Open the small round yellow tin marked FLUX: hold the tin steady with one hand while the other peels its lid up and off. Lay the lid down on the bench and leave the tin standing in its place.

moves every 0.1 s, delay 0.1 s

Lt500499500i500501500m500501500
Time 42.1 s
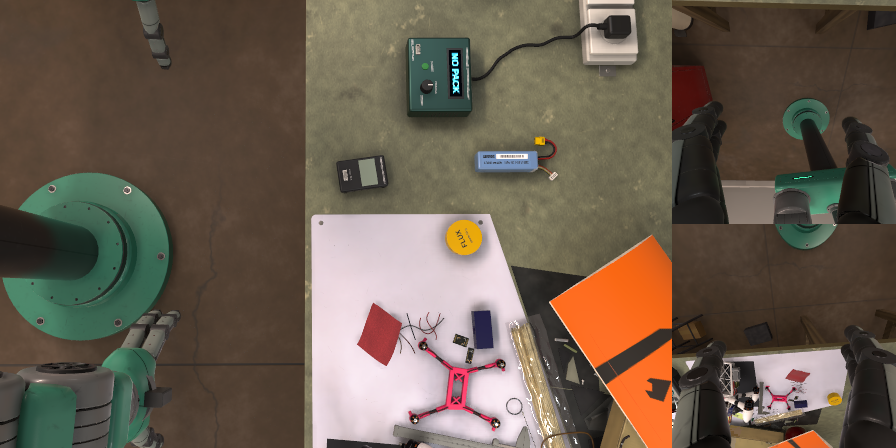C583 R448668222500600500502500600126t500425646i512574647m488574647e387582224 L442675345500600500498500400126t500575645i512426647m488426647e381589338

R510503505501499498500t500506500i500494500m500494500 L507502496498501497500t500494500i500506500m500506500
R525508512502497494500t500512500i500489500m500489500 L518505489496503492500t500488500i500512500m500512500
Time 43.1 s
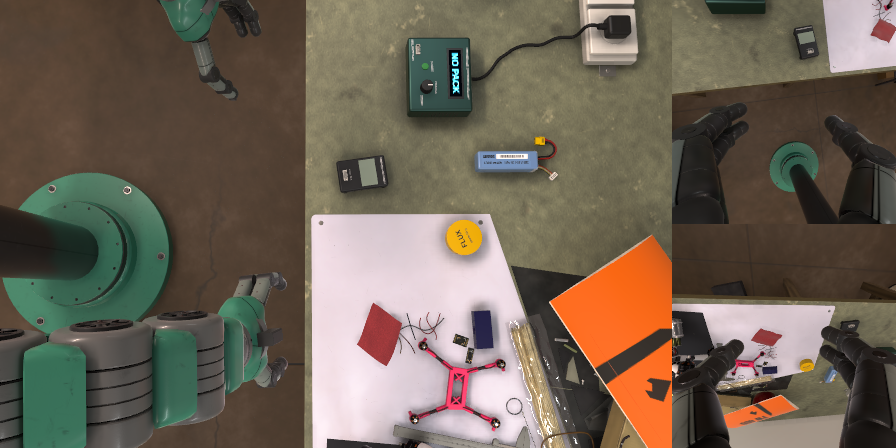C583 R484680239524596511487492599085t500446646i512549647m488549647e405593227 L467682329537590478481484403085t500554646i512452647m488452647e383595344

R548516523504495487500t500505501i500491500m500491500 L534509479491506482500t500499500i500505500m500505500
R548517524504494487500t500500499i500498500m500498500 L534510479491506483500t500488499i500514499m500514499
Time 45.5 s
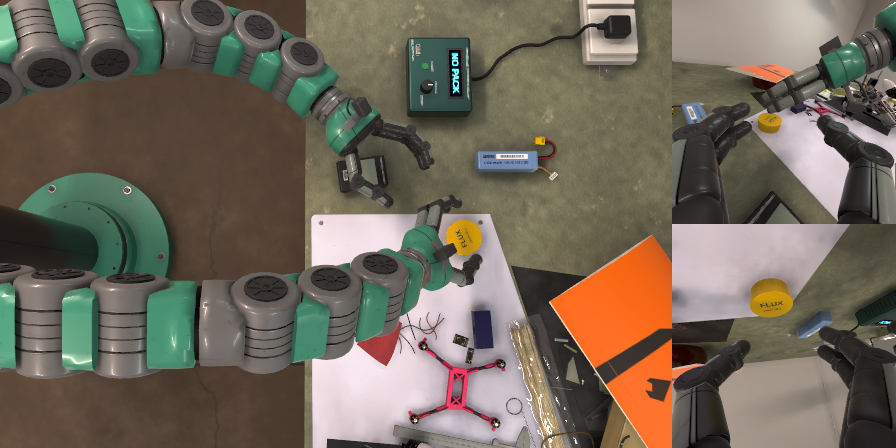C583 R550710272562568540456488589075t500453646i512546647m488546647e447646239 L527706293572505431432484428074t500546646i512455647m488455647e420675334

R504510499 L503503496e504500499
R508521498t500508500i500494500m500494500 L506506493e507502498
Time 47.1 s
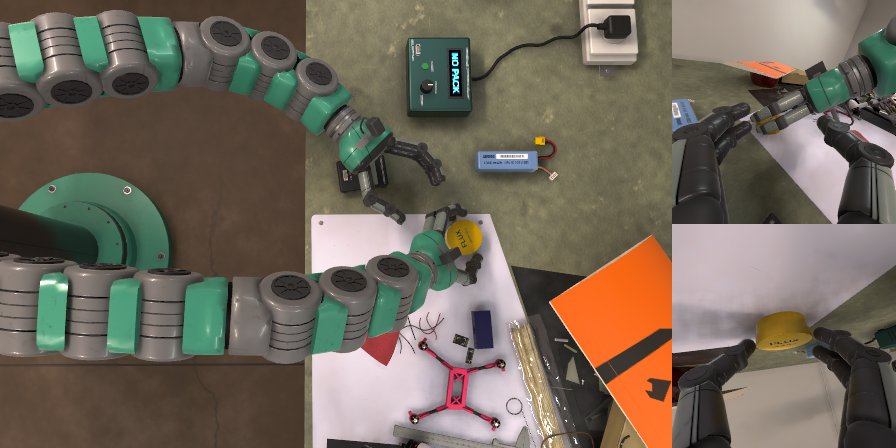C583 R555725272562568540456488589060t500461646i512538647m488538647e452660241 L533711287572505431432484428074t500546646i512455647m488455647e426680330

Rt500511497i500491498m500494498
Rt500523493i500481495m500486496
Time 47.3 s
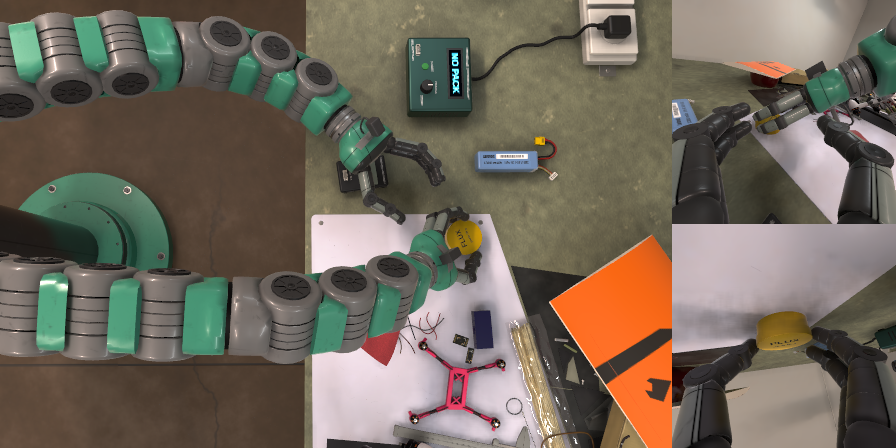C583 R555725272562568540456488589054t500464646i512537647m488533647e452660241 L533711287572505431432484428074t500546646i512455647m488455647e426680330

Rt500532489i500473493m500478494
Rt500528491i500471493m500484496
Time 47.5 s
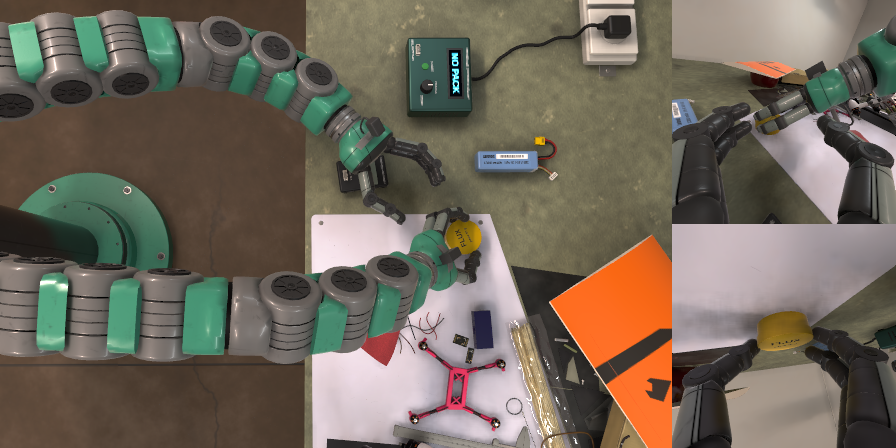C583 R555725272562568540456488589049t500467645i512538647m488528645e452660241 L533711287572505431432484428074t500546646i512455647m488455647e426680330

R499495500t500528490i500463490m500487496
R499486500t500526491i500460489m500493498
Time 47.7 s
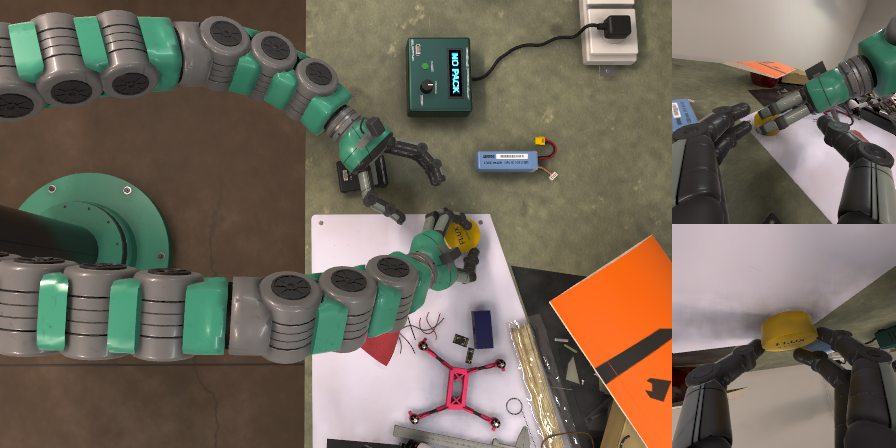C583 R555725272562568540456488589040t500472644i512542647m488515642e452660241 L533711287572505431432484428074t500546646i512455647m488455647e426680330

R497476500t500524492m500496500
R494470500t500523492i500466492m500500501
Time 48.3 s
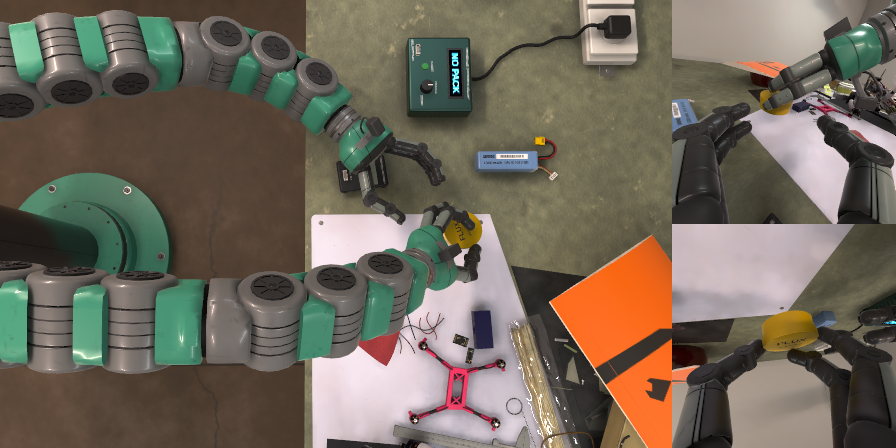C583 R552710272562568539456488589038t500472644i512542647m488511641e447647240 L533711287572505431432484428074t500546646i512455647m488455647e426680330

R495487500t500517495
R498495500
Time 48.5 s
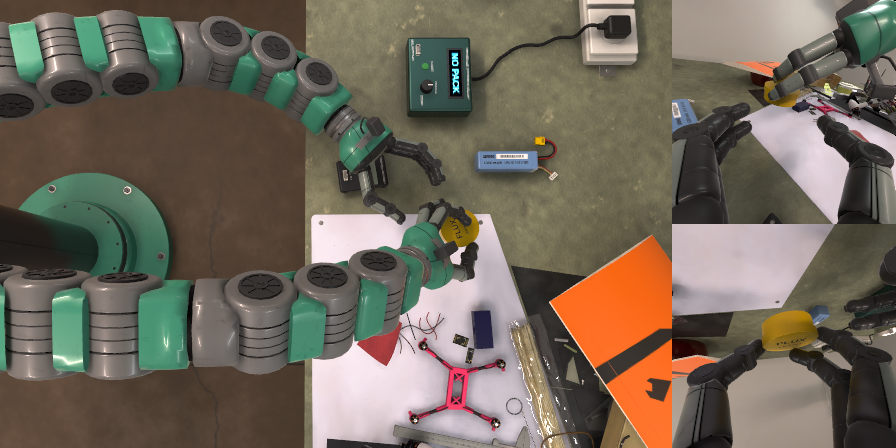C583 R550705272562568539456488589039t500472644i512542647m488513642e445642239 L533711287572505431432484428074t500546646i512455647m488455647e426680330

hold
hold
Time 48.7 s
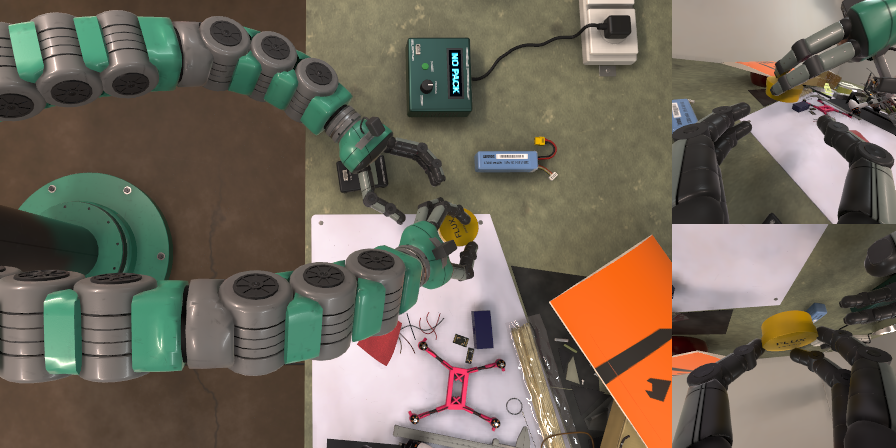C583 R549704272562568539456488589039t500471645i512541647m488514642e445641239 L533711287572505431432484428074t500546646i512455647m488455647e426680330

hold
L508500493500500499500t500498500i500503500m500503500
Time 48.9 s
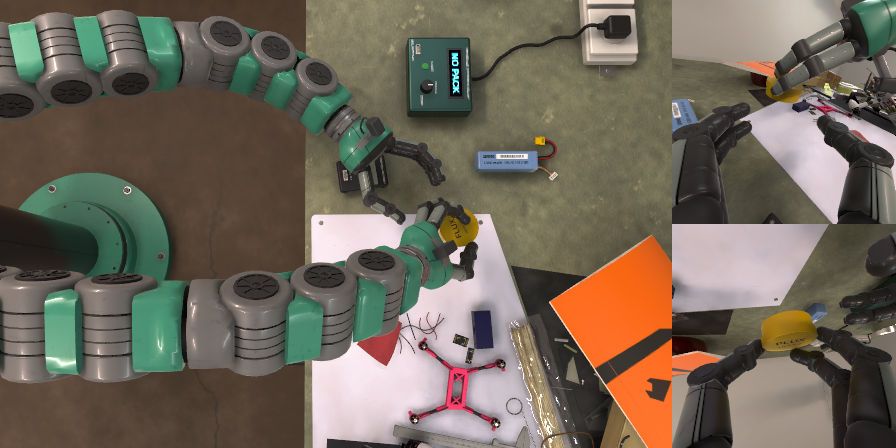C583 R549704272562568539456488589039t500471645i512541647m488514642e445641239 L533711287572505431432484428074t500546646i512455647m488455647e426680330

L515500487500500498500t500496500
L519500482t500488499i500509500m500509500
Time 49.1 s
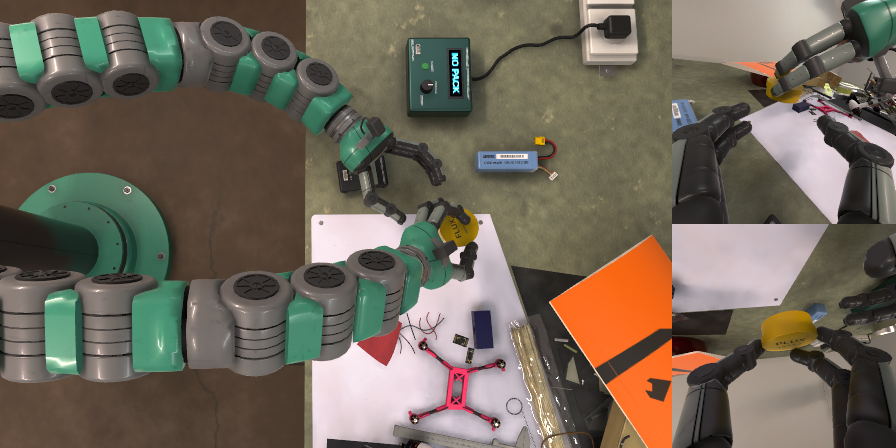C583 R549704272562568539456488589039t500471645i512541647m488514642e445641239 L534711286572505431432484428073t500546646i512456647m488456647e426681329

Rt500517495i500468493 L518499483499499498500t500499500i500501500m500501500
L516499483t500502500
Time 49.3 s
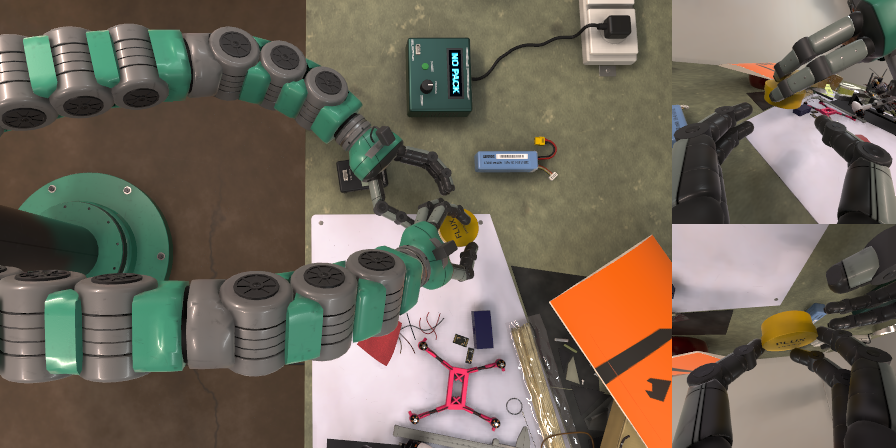C583 R549704272562568539456488589039t500471645i512541647m488514642e445641239 L538711283572504431432485428065t500541646i512459647m488459647e429684326

L515498485
L513498488
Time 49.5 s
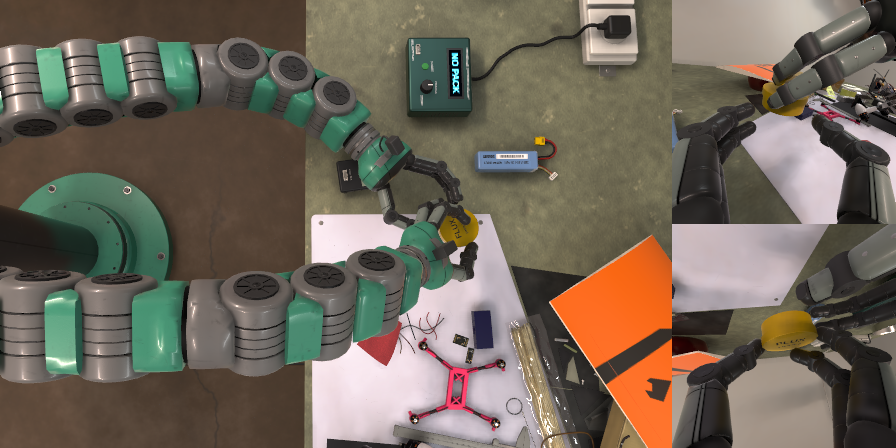C583 R549704272562568539456488589039t500471645i512541647m488514642e445641239 L541712279572503431432486428065t500541646i512460647m488460647e431688323

L511499489
L508499493
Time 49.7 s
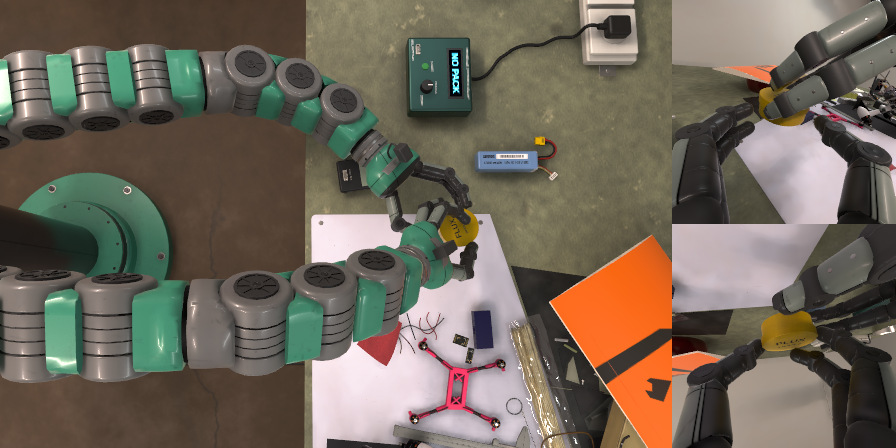C583 R549704272562568539456488589039t500471645i512541647m488514642e445641239 L544711277572503431432485428067t500543646i512459647m488459647e433690322

L505500494
hold
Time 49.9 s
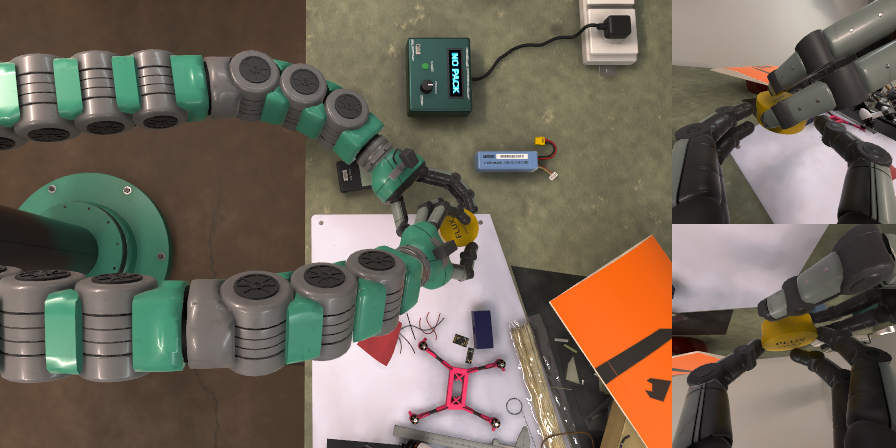C583 R549704272562568539456488589039t500471645i512541647m488514642e445641239 L546711275572503431432485428067t500543646i512459647m488459647e435691321

hold
hold
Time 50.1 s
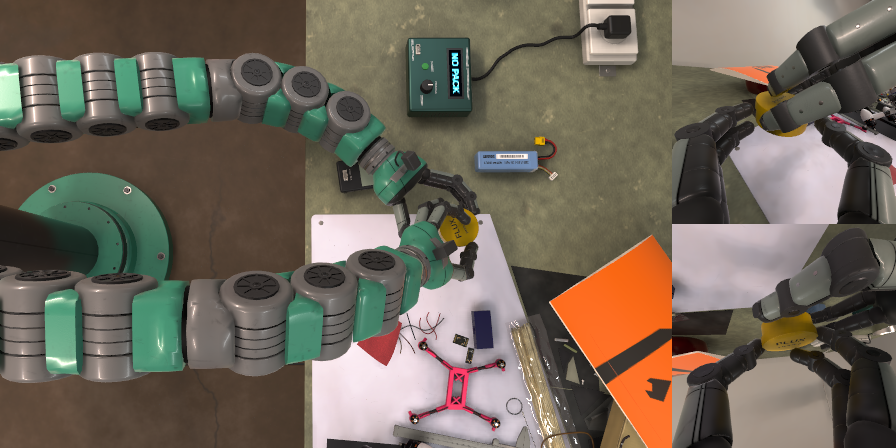C583 R549704272562568539456488589039t500471645i512541647m488514642e445641239 L547711274573503431432485428067t500543646i512458647m488458647e435692321

Lt500497500i500503500m500503500
Lt500492500i500508500m500508500
Lt500488500i500512500m500512500
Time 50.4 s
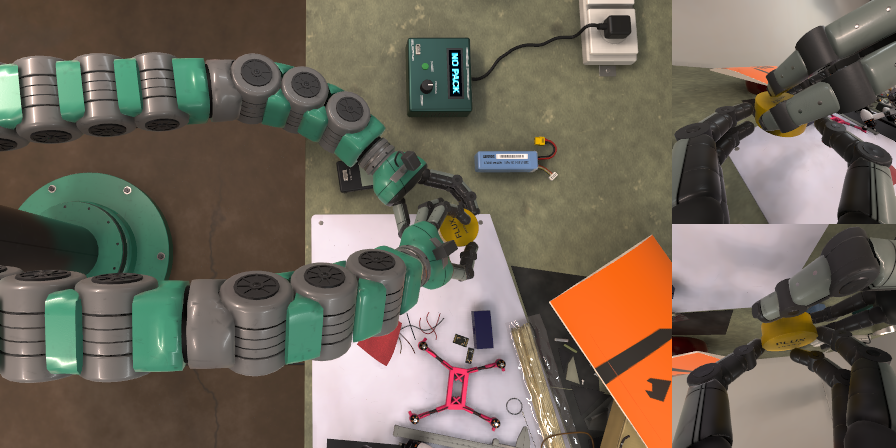C583 R549704272562568539456488589039t500471645i512541647m488514642e445641239 L546711274573503431432485428067t500543646i512459647m488459647e435692321

Lt500488500i500512500m500512500
Lt500498499i500502499m500501499
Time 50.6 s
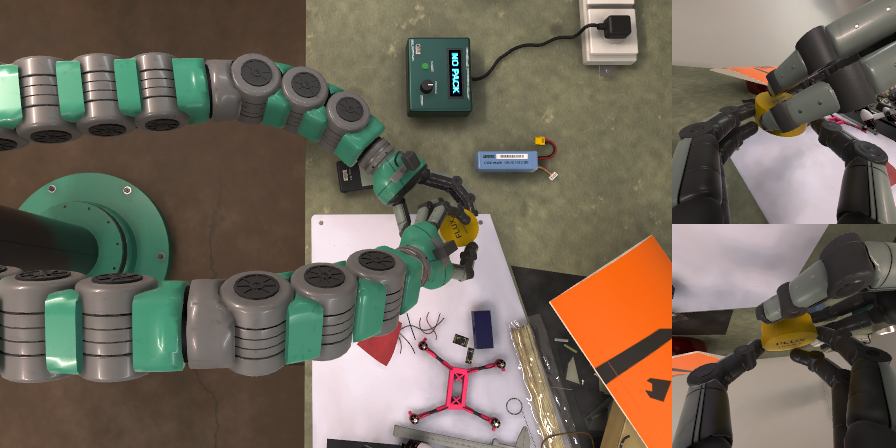C583 R549704272562568539456488589039t500471645i512541647m488514642e445641239 L546711274573503431432485428055t500536646i512464647m488465647e435692321

R500500500 Lt500489497i500511498m500506498
Lt500477492i500521495m500514496
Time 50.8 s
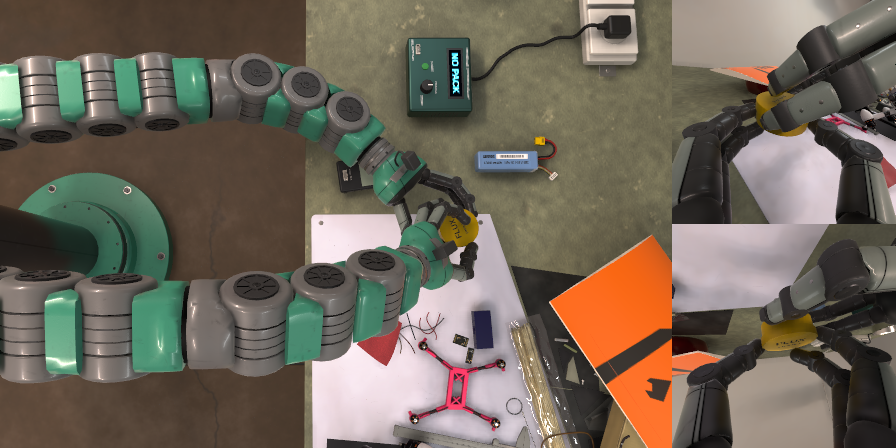C583 R549704272562568539456488589039t500471645i512541647m488514642e445641239 L546711274573503431432485428049t500534646i512464647m488470647e435692321

Lt500471490i500526493m500519495
Lt500474491
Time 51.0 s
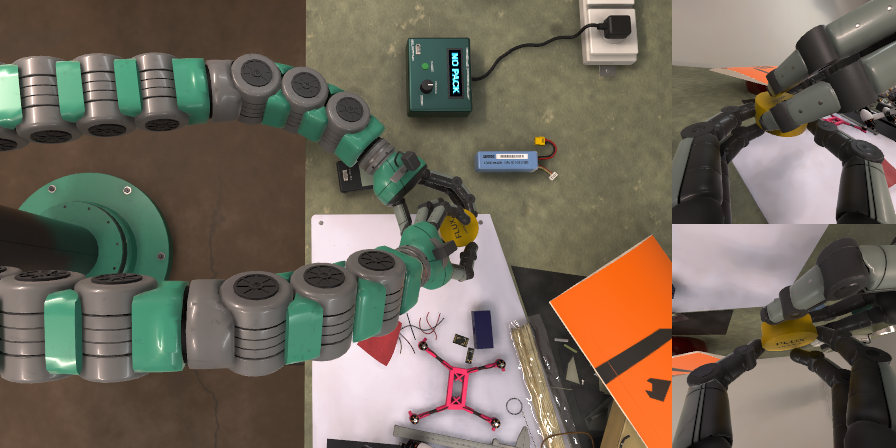C583 R549704272562568539456488589039t500471645i512541647m488514642e445641239 L546711274573503431432485428045t500531645i512464647m488474645e435692320

Lt500470489i500534491m500513496
Li500536490m500508498
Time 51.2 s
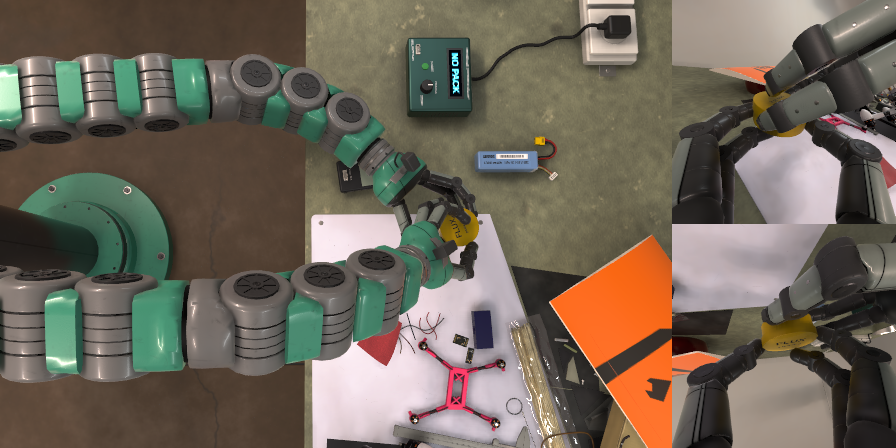C583 R549704272562568539456488589039t500471645i512541647m488514642e445641239 L546711274573503431432485428038t500529644i512462647m488486642e435692320

Lt500472490m500504499
Lt500475491i500532492m500500501
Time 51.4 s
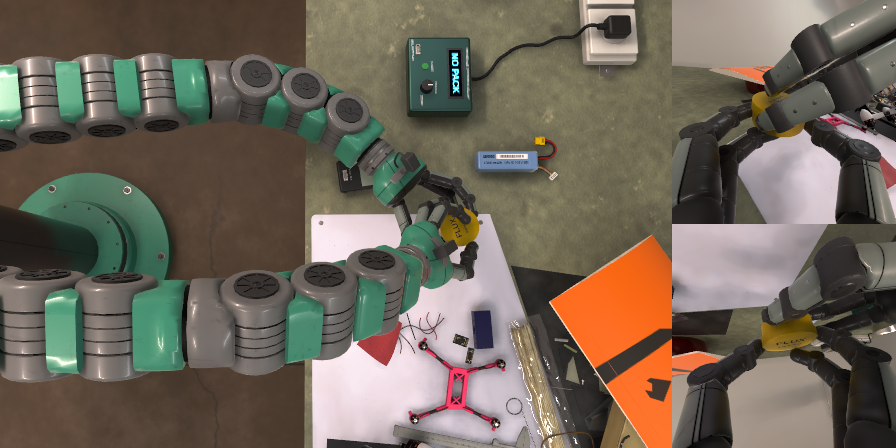C583 R549704272562568539457488589039t500471645i512541647m488514642e445641239 L546711274573503431432486428034t500528644i512462647m488492640e435692320

R499499499 Lt500478493i500530493m500496502
R499497499504499503500 Lt500480494i500529494m500495502
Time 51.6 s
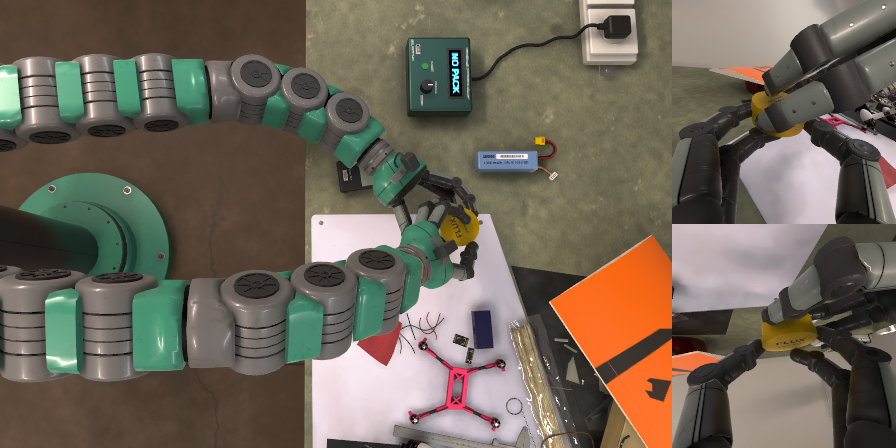C583 R549704272562568539457488589039t500471645i512541647m488514642e445641239 L546711274573503431432486428034t500528644i512462647m488492641e435692320

R500495498507499505500 Lt500481494i500528494
R500492498506500504500 Lt500481494i500530493m500497501
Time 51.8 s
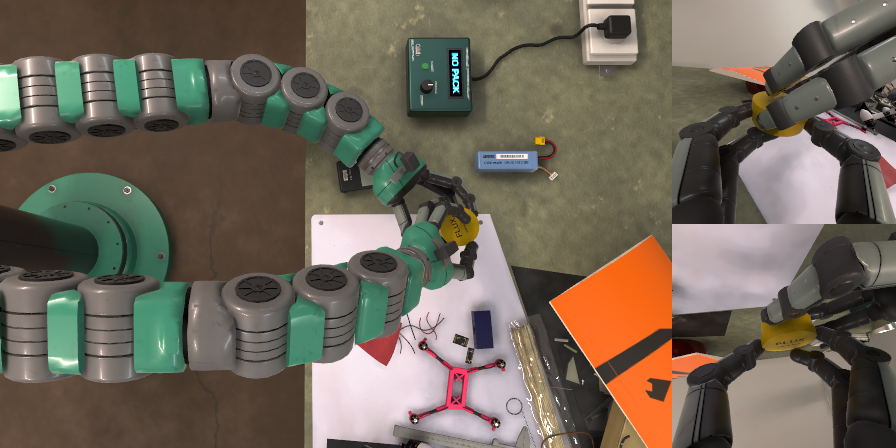C583 R549703272560568542457484589040t500471645i512541647m488514642e445641239 L546710274573503431432486428036t500528645i512462647m488489642e435691320

R499488499
R499484500499500499500
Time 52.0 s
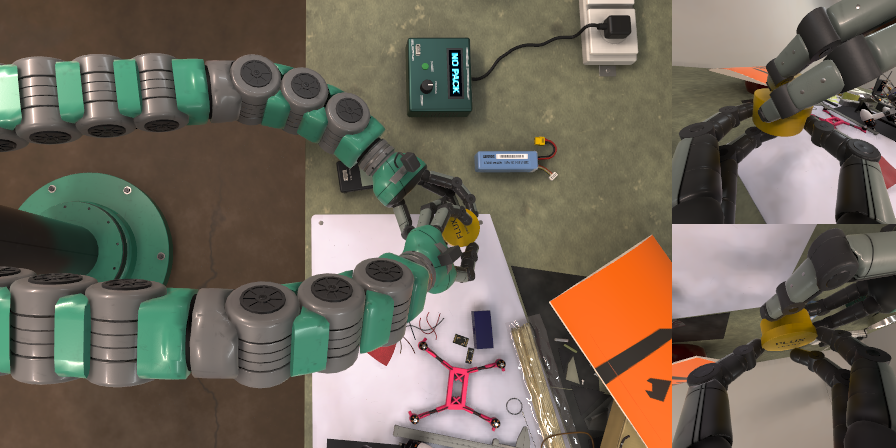C583 R549702272558568544457480588040t500471645i512541647m488514642e446643238 L546711274573503431432486428036t500528645i512462647m488488642e435691320

R499484501496499497500t500517496i500469493m500501501
R499488502495499496500
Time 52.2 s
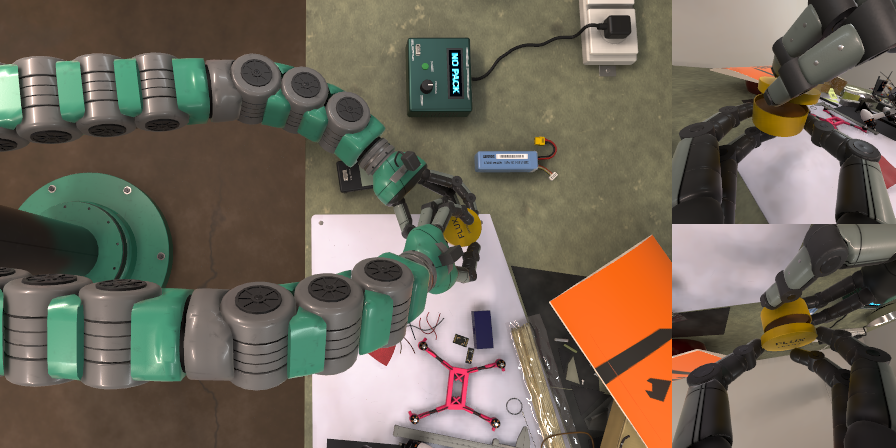C583 R549698272559568543457482588040t500471645i512541647m488514642e446641237 L546711274573503431432485428037t500528645i512462647m488487642e435692320

R499493501496500497500
R499497500
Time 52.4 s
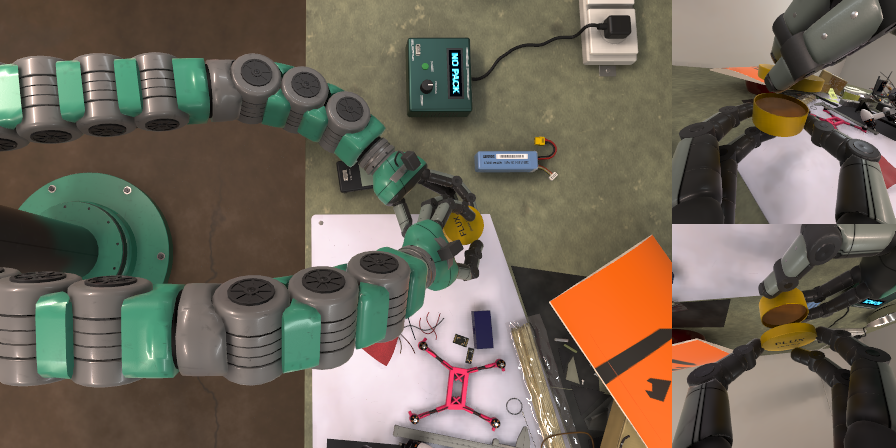C583 R549696272561568541456486589041t500470645i512540647m488515643e445638238 L546711274573503431432485428037t500528645i512462647m488487642e435692321

R499499500499500500500t500517495i500470493m500501500
R500500499499500500500t500516496i500471494
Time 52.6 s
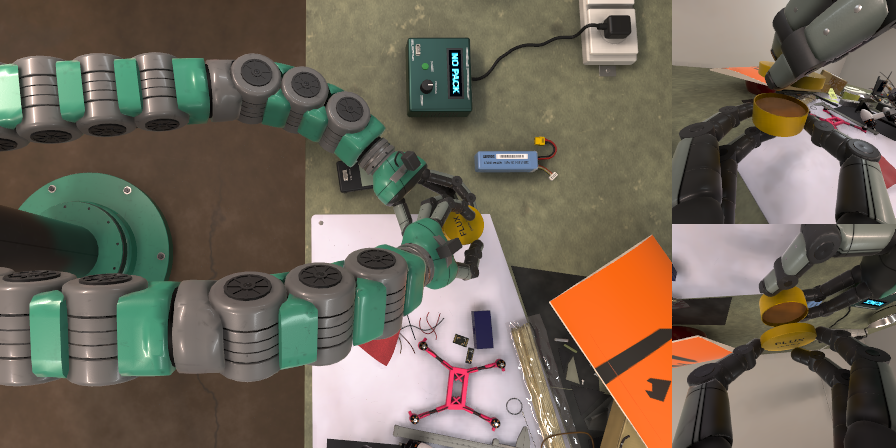C583 R549696272561568540456487589041t500470645i512540647m488515643e444637239 L546711274573503431432485428037t500528645i512462647m488487642e435692321

hold
Rm500501500
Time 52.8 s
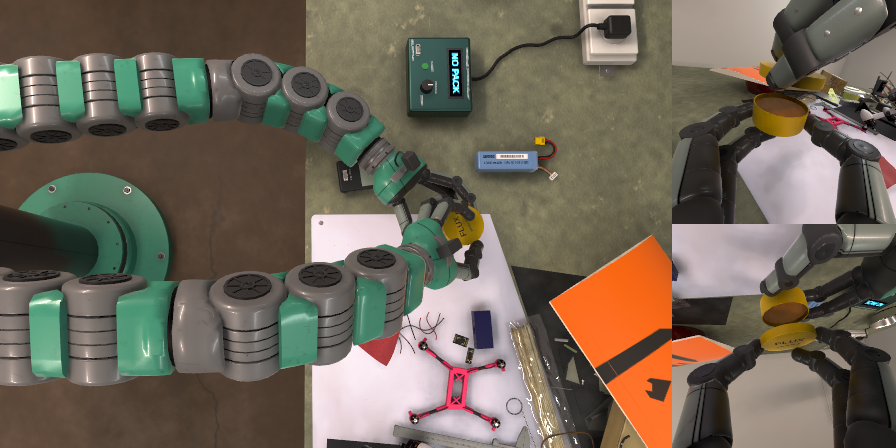C583 R549696272561568540456488589041t500470645i512540647m488516643e444637239 L546711274573503431432485428037t500528645i512462647m488487642e435692321

R497500500
R485499496499499502500
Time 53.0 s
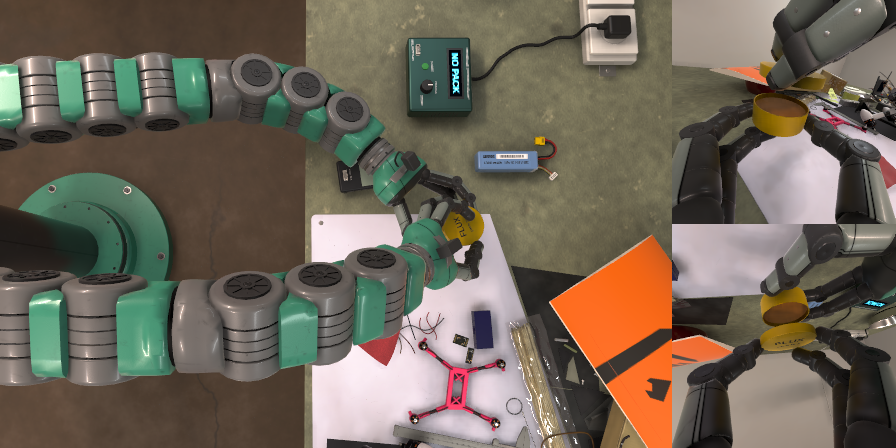C583 R549696272561568540456488589041t500470645i512540647m488516643e444637239 L546711274573503431432485428037t500528645i512462647m488487642e435692321

R470496492497498505500
R460493489496497507500
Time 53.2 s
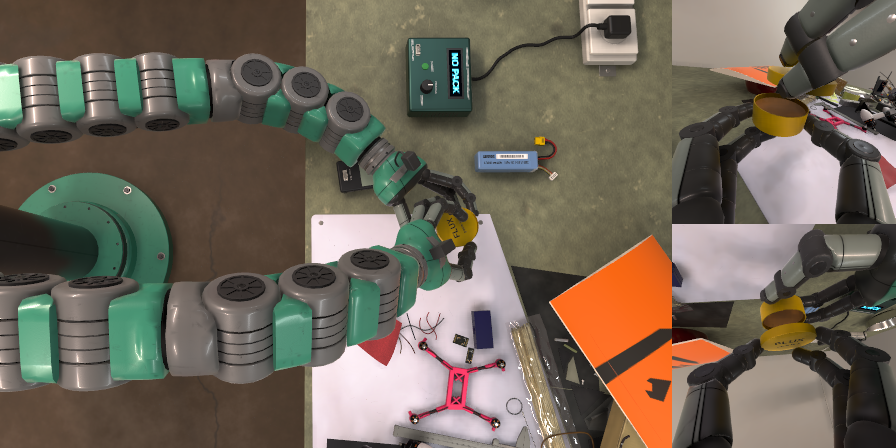C583 R545696271560570539456488589041t500470645i512540647m488516643e442635238 L546711274573503431432485428037t500528645i512462647m488487642e435692321

R456496489495496508500
R454494488495496508500
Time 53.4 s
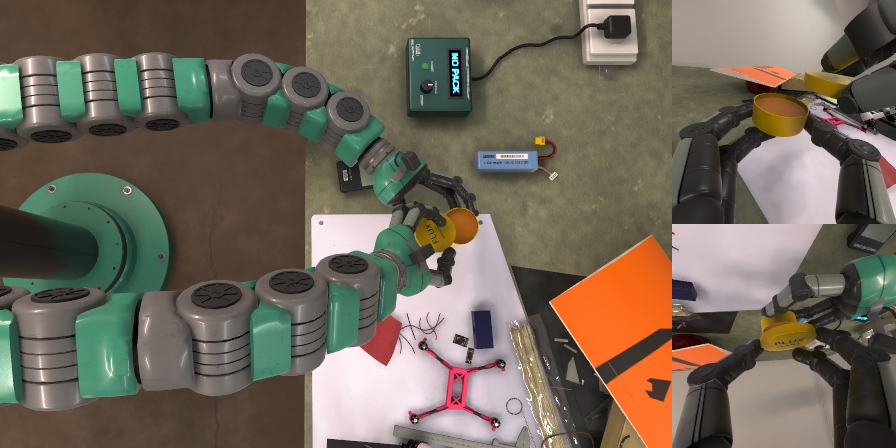C583 R536695269556573538454489588041t500470645i512540647m488516643e438628235 L546711274573503431432485428037t500528645i512462647m488487642e435692321

R455496488494496508500
R460501489495497508500
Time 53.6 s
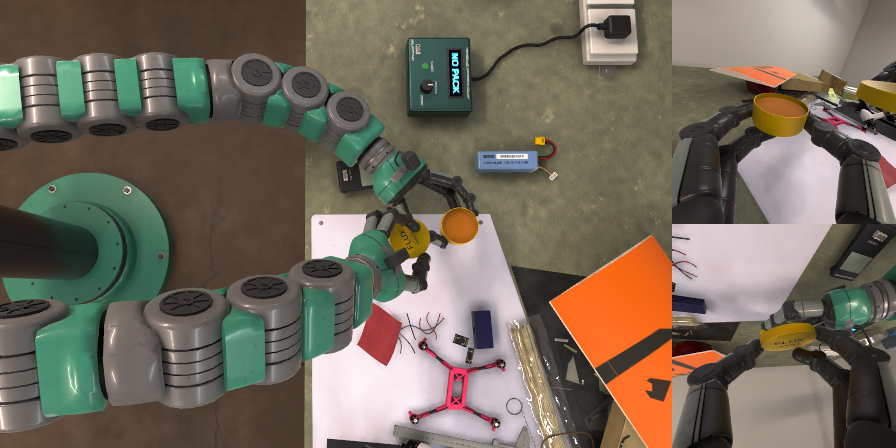C583 R526694266552577537453490588041t500470645i512540647m488516643e432621232 L546711274573503431432485428037t500528645i512462647m488487642e435692321

R468509491496497507500
R479519494497498505500
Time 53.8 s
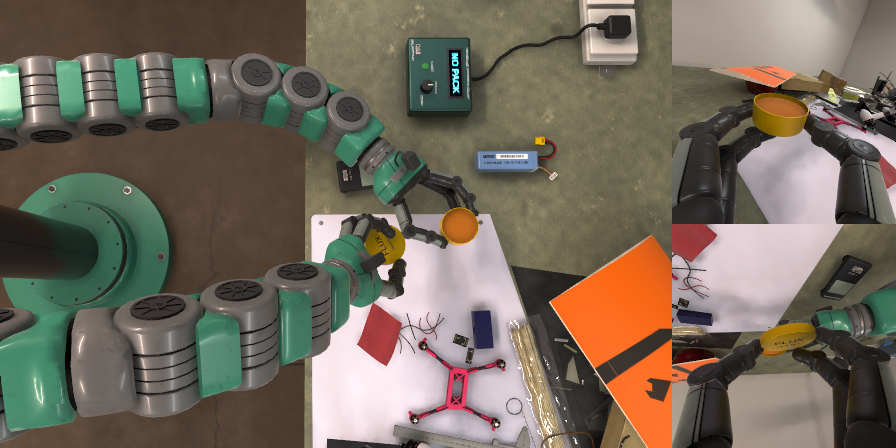C583 R518695264547581535452490587041t500470645i512540647m488516643e428616230 L546711274573503431432485428037t500528645i512462647m488487642e435692321

R489529496
R495537499
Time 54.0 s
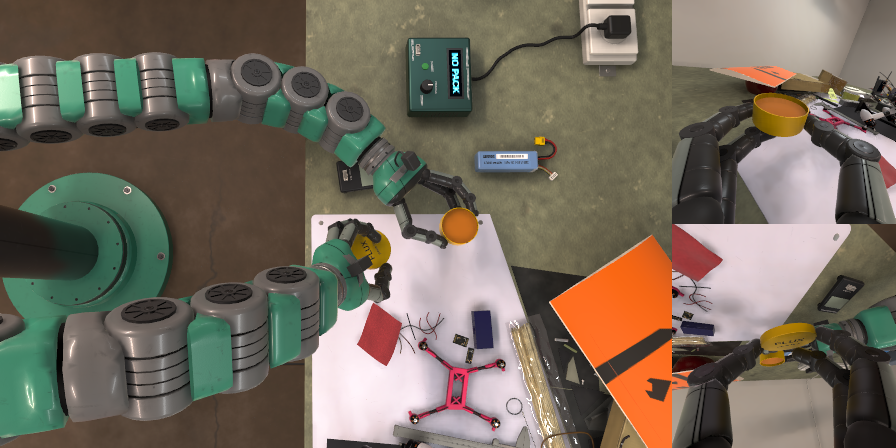C583 R515699263545582534451491587041t500470645i512540647m488516643e426616229 L546711274573503431432485428037t500528645i512462647m488487642e435692321

R498540500
R501539500500500501500
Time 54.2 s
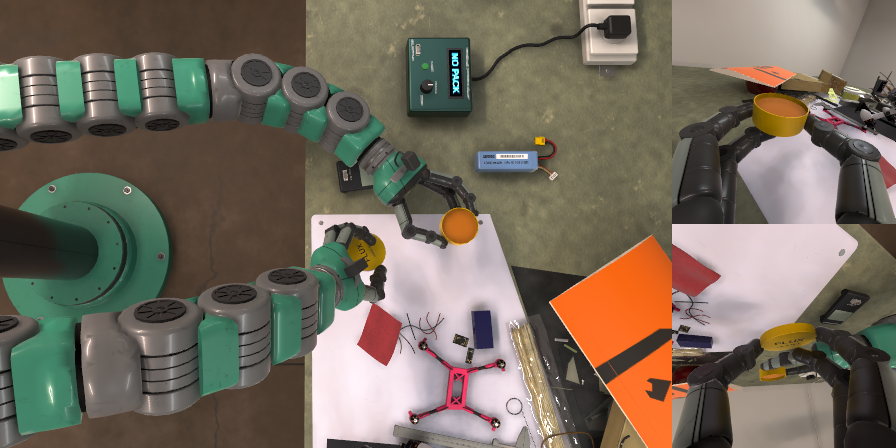C583 R514707263544583534451491586041t500470645i512540647m488516643e427619228 L546711274573503431432485428037t500528645i512462647m488487642e435692321

R502536500
R501531500
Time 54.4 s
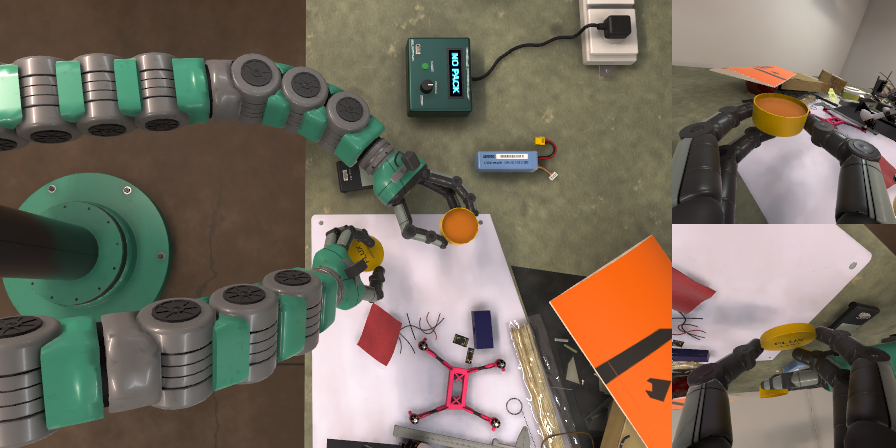C583 R514715263544583534451490586041t500470645i512540647m488516643e430624228 L546711274573503431432485428037t500528645i512462647m488487642e435692321

R500526500
R500520500
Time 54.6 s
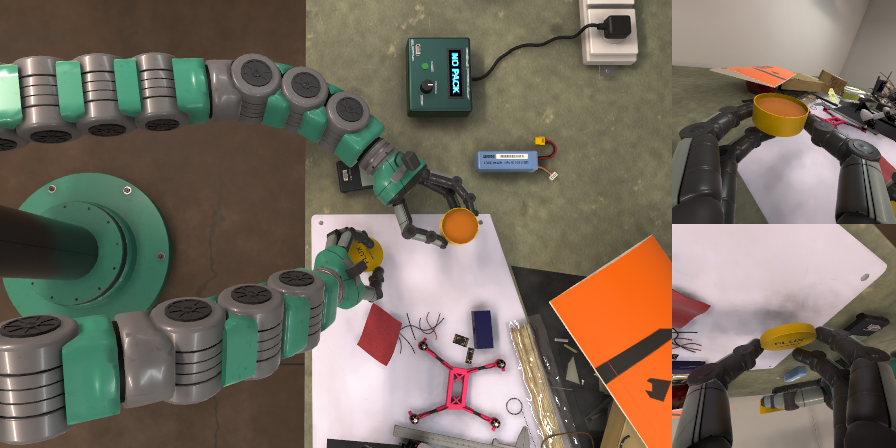C583 R514721263544583534451490586041t500470645i512540647m488516643e431628228 L546711274573503431432485428037t500528645i512462647m488487642e435692320

R499514500
R499509500
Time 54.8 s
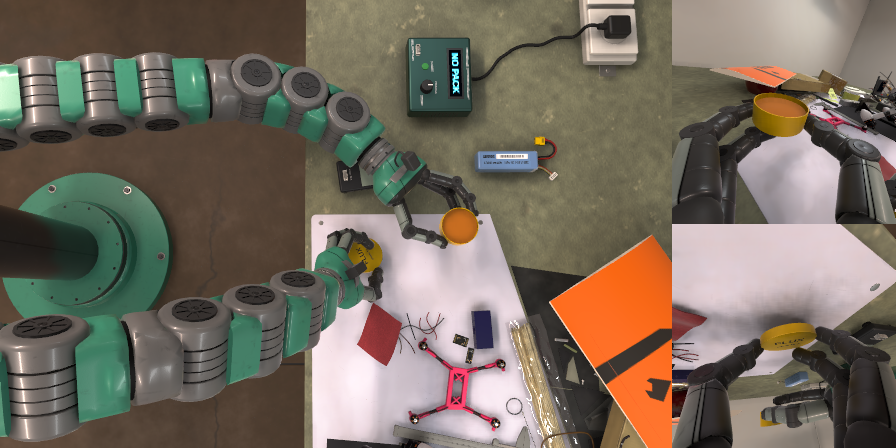C583 R514725263544583534451490586041t500470645i512540647m488516643e433631228 L546711274573503431432485428037t500528645i512462647m488487642e435692321

R499506500
hold
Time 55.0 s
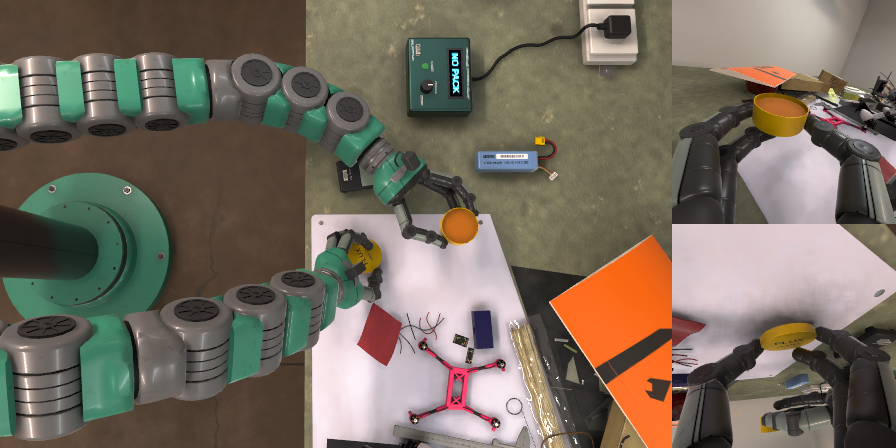C583 R514726263544583534451490586041t500470645i512540647m488516643e433632228 L546711274573503431432485428037t500528645i512462647m488487642e435692321

hold
hold
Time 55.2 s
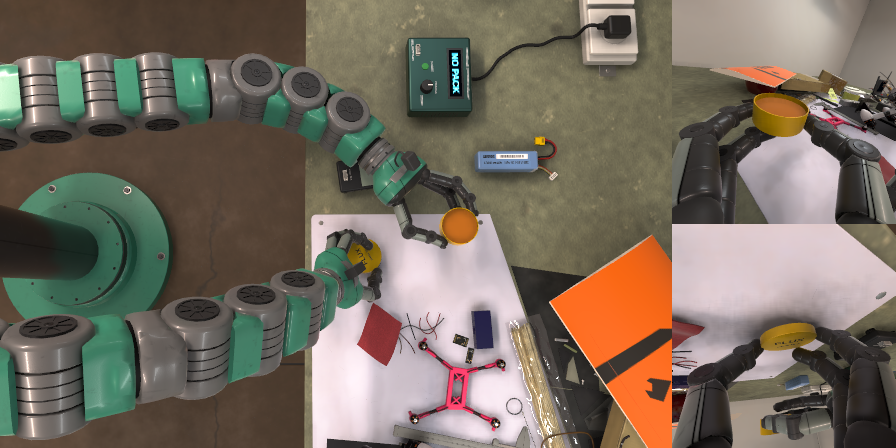C583 R514727263544583534451490587042t500470645i512540647m488516643e433633228 L546711274573503431432485428037t500528645i512462647m488487642e435692321

Rt500508498i500485498
Rt500501500i500499500
Rt500499500i500501500m500501500
Rt500499500i500501500m500502500
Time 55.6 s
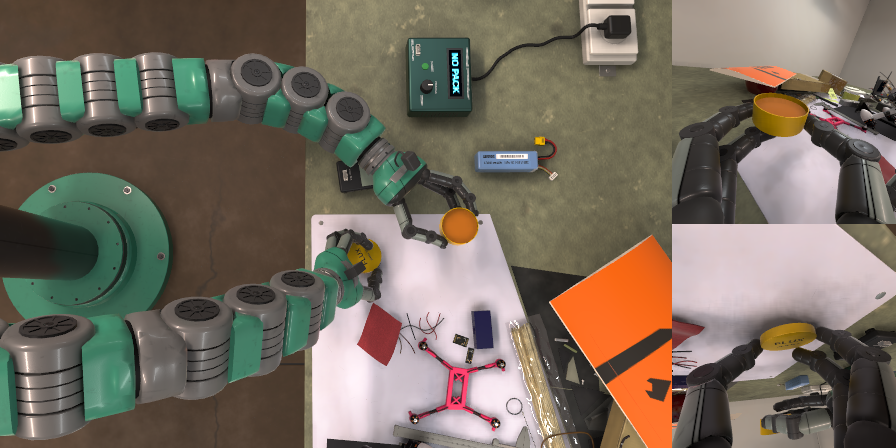C583 R514727263544583534451490587043t500468646i512541647m488516643e433632228 L546711274573503431432485428037t500528645i512462647m488487642e435692321

Rt500498500i500501500m500503500
Rt500497500i500502500m500504500
Rt500490500i500509500m500515502
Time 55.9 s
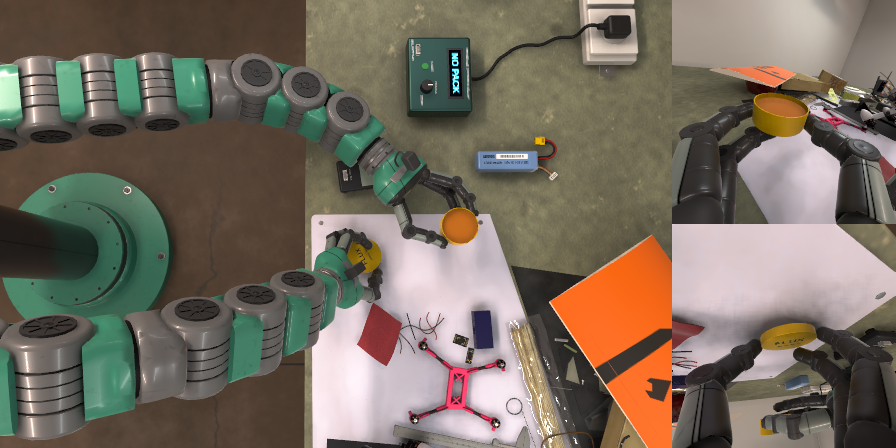C583 R514727263544583534451490587046t500467646i512543647m488518643e433632228 L546711274573503431432485428037t500528645i512462647m488487642e435692321

Rt500492500i500507500m500519503
Ri500503500m500517503
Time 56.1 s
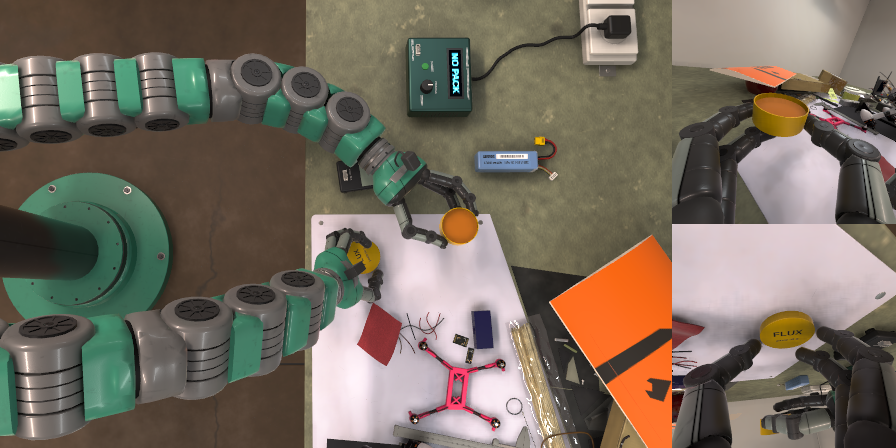C583 R514727263544583534451490587053t500464646i512545647m488522644e433632228 L546711274573503431432485428037t500528645i512462647m488487642e435692321

Ri500498499m500510501
R501495500t500497500i500498499m500506500
